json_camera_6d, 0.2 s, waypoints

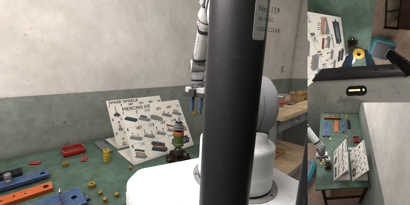R 213 43 941, 0 99 17, 66 13 -74, 35. Base. Camera 462, 0 -98 -18
{"arm": {"position": [0.213, 0.043, 0.941], "rotation": [0.749, -0.114, 0.653, 0.663, 0.129, -0.738], "gripper": 0.035}, "base": [0.000, 0.000, 0.000]}

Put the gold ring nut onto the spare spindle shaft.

{"arm": {"position": [0.160, 0.041, 0.937], "rotation": [0.382, -0.163, 0.910, 0.924, 0.066, -0.376], "gripper": 0.000}, "base": [0.000, 0.000, 0.000]}
